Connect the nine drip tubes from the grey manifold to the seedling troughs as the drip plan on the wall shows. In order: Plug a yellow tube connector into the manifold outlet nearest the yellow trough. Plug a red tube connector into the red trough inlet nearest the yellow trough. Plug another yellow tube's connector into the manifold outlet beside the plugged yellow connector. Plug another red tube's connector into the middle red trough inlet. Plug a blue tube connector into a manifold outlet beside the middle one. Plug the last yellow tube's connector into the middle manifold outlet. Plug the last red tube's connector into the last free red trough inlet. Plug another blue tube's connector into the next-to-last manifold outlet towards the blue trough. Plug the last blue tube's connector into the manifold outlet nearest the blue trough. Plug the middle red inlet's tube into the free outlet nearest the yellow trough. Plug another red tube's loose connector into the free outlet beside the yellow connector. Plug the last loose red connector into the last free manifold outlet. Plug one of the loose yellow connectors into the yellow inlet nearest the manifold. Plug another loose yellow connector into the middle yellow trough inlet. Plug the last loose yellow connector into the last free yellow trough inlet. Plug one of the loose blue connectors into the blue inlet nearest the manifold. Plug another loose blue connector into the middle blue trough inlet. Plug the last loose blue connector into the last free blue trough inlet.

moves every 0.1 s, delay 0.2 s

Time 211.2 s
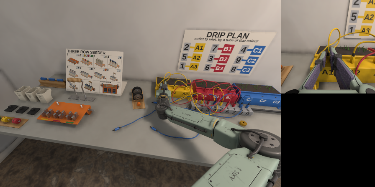C538 R540615423515505599599498485011e584582295 E509538

R500495500501500500511
hold
R500497499
hold
R499503496
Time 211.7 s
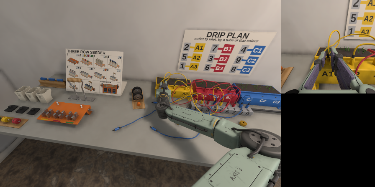C538 R540613423515505599599498485018e584581295 E509538

R498501488
R497499479
R496495472
R495489473
R495481482
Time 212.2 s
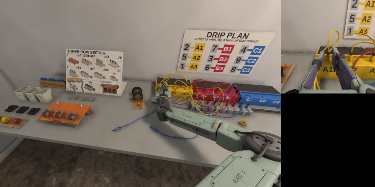C538 R539613418515505599599498485022e585581292 E509538

R491472486498500500500
R483466485495501501500
R472464482490503502500
R460468480485505503500
R451476480482506504500
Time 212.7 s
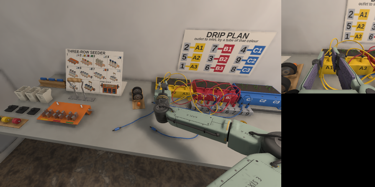C538 R535602407516508598599498485022e587571287 E509538

R445483480479507505500e471474536
R444491482477508506500e467487543
R442498482475508507500e461502551
R441503482474510508500e454506553
R442509481472512510500e447498548
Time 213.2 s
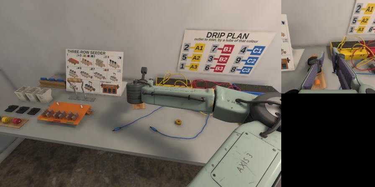C538 R509590396524542588597499474022e574552301 E509538

R444512478471514513500e446495540
R446515474469516516500e450505535
R454519470469519518500e461507525
R464523466471521520500e478508514
R475524460474524522500e498513505
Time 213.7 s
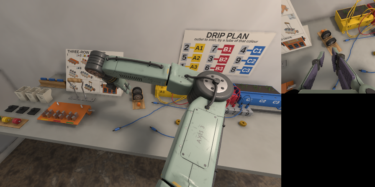C538 R479595385526584547588500452022e548553325 E509538

R486526455477526523500e520525497
R497526454483524519500e531528491
R506525456491522512500
R509522464496517506500
R509519475498510502500
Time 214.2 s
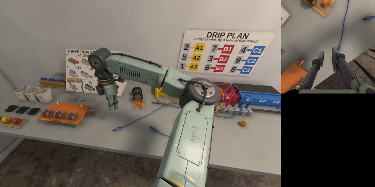C538 R467607363499600500560500420022e549562327 E509538

R507515486499505501500
R503507495
hold
hold
hold
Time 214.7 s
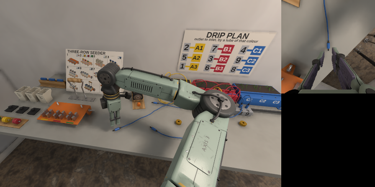C538 R470616351494600497545500411022e558568322 E509538

hold
R510516505
R518530508e513515492
R514532506500500500500e509513494
R504525502
R499520500
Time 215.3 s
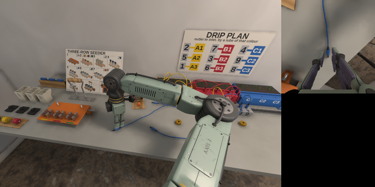C538 R475624353494600497545500411022e561571321 E509538

R499517499
R499510500
hold
R500502500500500500478
hold
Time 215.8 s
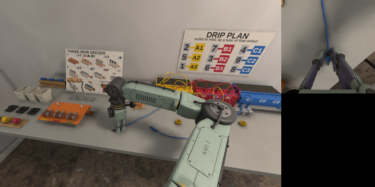C538 R475631353494600497545500411023e562576321 E509538

hold
hold
hold
hold
hold
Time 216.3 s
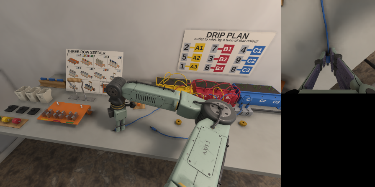C538 R475632353494600497545500411012e562576321 E509538

hold
R500490501
R500468501e500484499
R501463500e499480499
R501479500
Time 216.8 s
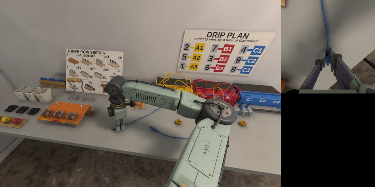C538 R475628353494600497545500411011e562575320 E509538

R500496500
hold
hold
R500500500
R501494500
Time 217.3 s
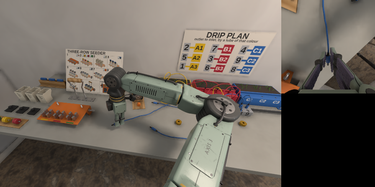C538 R475621353494600497545500411011e561571320 E509538

R502484500
R505472501501499499500
R511462501502498497500e500476495
R521457502504496493500e501468491
R532457503506494488500e503451481
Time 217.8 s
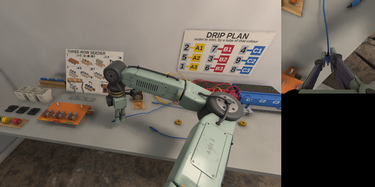C538 R477612354495600498546501411011e562568320 E509538

R542460504509492484500e506448474
R549465505512490481500e510459471
R553474506513490480500e514474470
R557480506515490479500e518481466
R559484506517489479500e523488461
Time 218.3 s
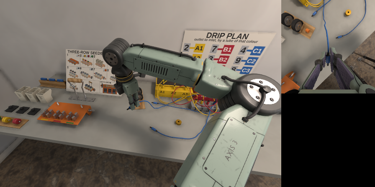C538 R497591356520597515558501419011e565546309 E509538

R559489507518489479500e528501461
R556495507517489481500
R551501506516490483500
R539505504513492488500
R528509503509495493500
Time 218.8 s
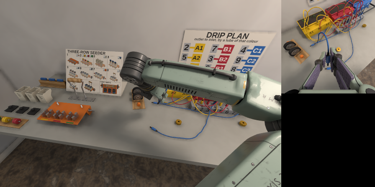C538 R525585359544577546572500431011e578543288 E509538

R515509502504497497500
R506506501
hold
hold
hold
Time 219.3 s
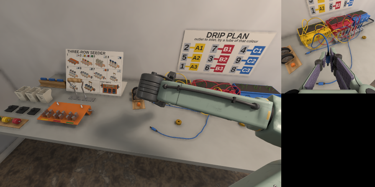C538 R538588360548565560578500437011e586548276 E509538

B500498500
R500500500501500500500 B501494500
B502489500
R501500500500500500500 B503485500
B503482500
B504478500
B505474500
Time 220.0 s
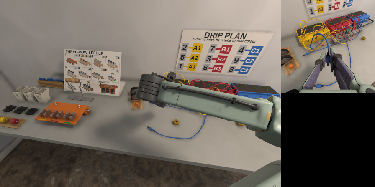C538 R538588360548564560578500437011e586548276 E509538

B505471500
B505468500
B506465500
B507462500
B507460500
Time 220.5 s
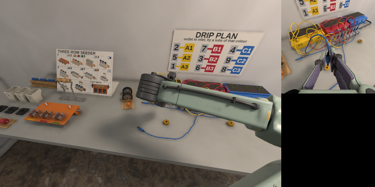C538 R538588360548564560578500437011e586548276 E509538

B507459501
B507458501
B508457500
B508456500
B508455500
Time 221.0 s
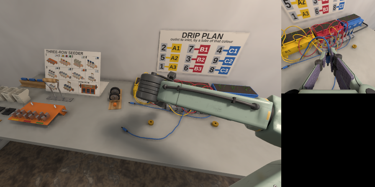C538 R538588360548564560578500437011e586548276 E509538

B508456500
B508456500
B508457500
B507458500
B507461500
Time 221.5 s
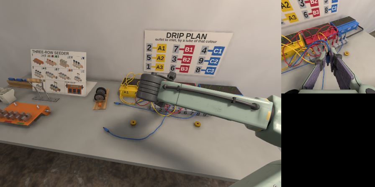C538 R538588360548564560578500437011e588548276 E509538

B506463501
B506466500
B505468500
B505471500
B505474500
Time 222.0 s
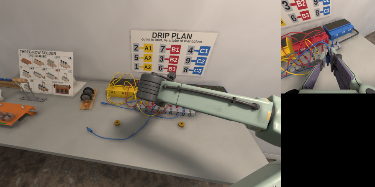C538 R538588360548564560578500437011e586548276 E509538

B504478500
R499500500 B503482500
B502486500
B502491500
B501494500
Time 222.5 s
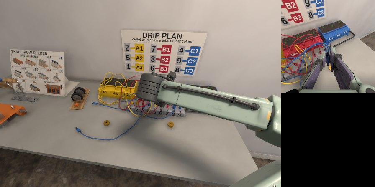C538 R538588360548564560578500437011e586548276 E509538

hold
hold
hold
hold
hold
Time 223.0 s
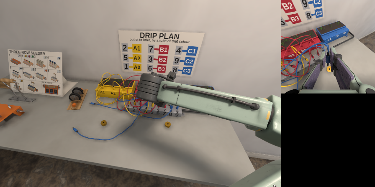C538 R538588360548564560578500437011e586548276 E509538

R500491507505502496500
R501483516510504491500
R509484530516507485500
R521487543521509481500e481493534
R530491549521509479500e487507535
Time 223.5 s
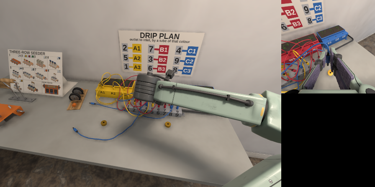C538 R538585363553557563576500435011e583545279 E509538

R537495550520508479500
R542498547518507480500e492514525
R546502543516503482500e501525515
R547512535512491488500e517525489
R545522525506479493500e532526460
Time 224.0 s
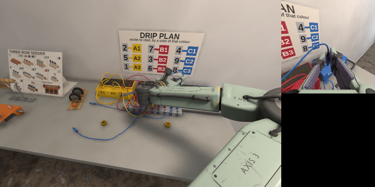C538 R555580389576509564564499423011e576547296 E509538

R531529509501467498500e538518433
R514536496497459501500
R500541491492459502500
R495544493490464502500
R496539501491476502500
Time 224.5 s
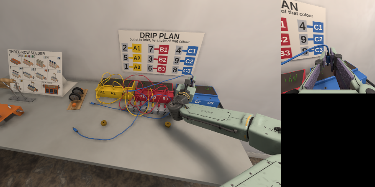C538 R573592399544493590590499456011e589558275 E509538

R499529507494487501500
R500515507
hold
R500500500499500500500
hold
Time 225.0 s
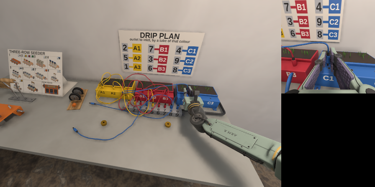C538 R571608400507505600600498493011e594567261 E509538

hold
hold
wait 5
R500499500
hold
hold
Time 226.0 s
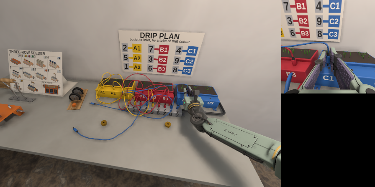C538 R572608400507506600600498493011e594566262 E509538

hold
R502501501503499500500
R504503501506499500500
R503506501505500500500
R501506500
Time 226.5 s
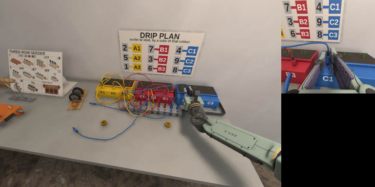C538 R572609400506504600600498494011e594568261 E509538

R499507500
R500508500
R500509500499500500500
R500508500
hold
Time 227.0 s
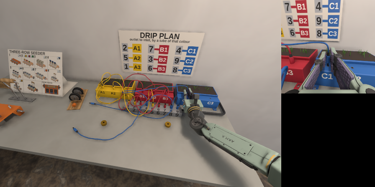C538 R573612400507500600600498493011e595576261 E509538

R500505501
hold
R500505501498500500500
hold
hold
R500512501498500501500
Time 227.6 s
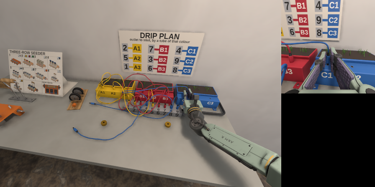C538 R573613401507501600600498493011e595577261 E509538

R500519501497500501500
R500523501496500500500
R500528501494499501500
R500528501
R500522501
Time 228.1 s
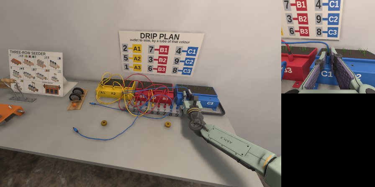C538 R573614401507500600600497493011e595578262 E509538

R500515501495500501500e499489505
R500507501496500501500e499488504
R500501500498500501500
R500495500500500500500
R500494500
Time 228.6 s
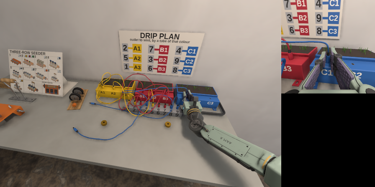C538 R573615401507500600600498493011e595578262 E509538

hold
hold
R499494499501500500511
hold
R499495499
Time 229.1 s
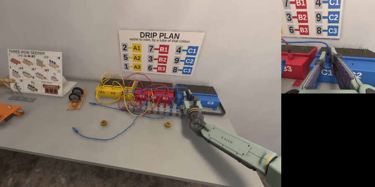C538 R573615400507502600600498493011e595577261 E509538

hold
hold
hold
R500501496
R500501488
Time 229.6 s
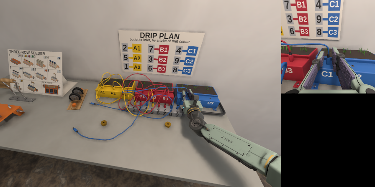C538 R572614400507501600600498493022e595576261 E509538

R499499479
R498495472
R497488474
R498479483
R495467491501500500500
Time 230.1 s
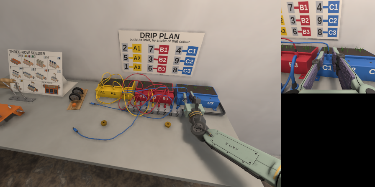C538 R572613392507501600600498493022e595575253 E509538

R489457495502500500500e494463496
R478454500503502500500
R465455507504503500500
R454464513501503500500e493479530
R447473515496503501500e496494534
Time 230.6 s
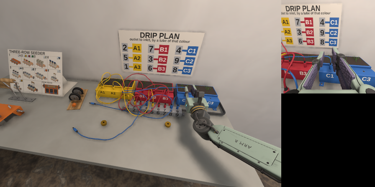C538 R567594387508498600600498492022e593558249 E509538

R441481514491503502500e495498540
R440489512486503502500e491496545
R438493511482503503500e487499552
R437496510479503503500e480498559
R438499508478507504500e469496569
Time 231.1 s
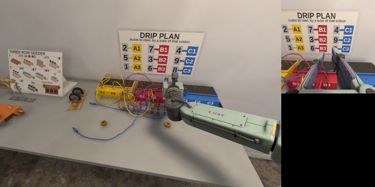C538 R538581394514509599599499486022e589552269 E509538

R439501507477514506500e451486577
R437503506477521508500
R437503504477526509500
R438504502478528511500
R435505501478530514500e409496552
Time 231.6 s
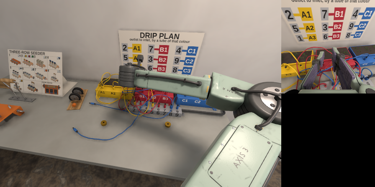C538 R505580399529549582594500467022e567547307 E509538

R437507501480531517500e412501539
R437507501482532519500e416510530
R440510501485533520500e423518521
R440512501488534522500e429520513
R439515502491535524500e438519505
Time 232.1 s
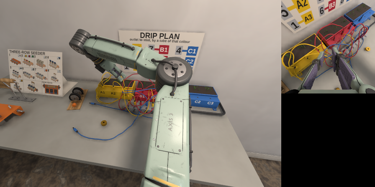C538 R474582399544581539567500425022e521547333 E509538

R441519503495535525500
R444524504498534525500
R446532505501534524500
R454538505503528519500
R468542505503515511500e506525506
